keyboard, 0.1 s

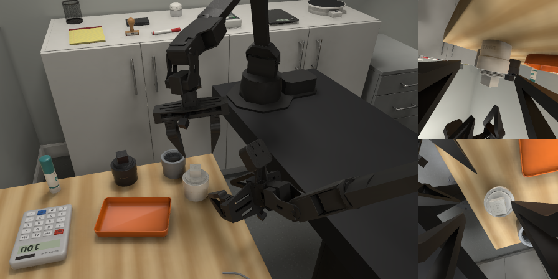R -26 441 602, 13 98 -14, -99 12 -4, 56. L 28 516 562, -63 39 67, -74 -4 -67, 66. Camera 573, 0 57 82, 100 0 0

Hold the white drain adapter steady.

R> x6 L> f1
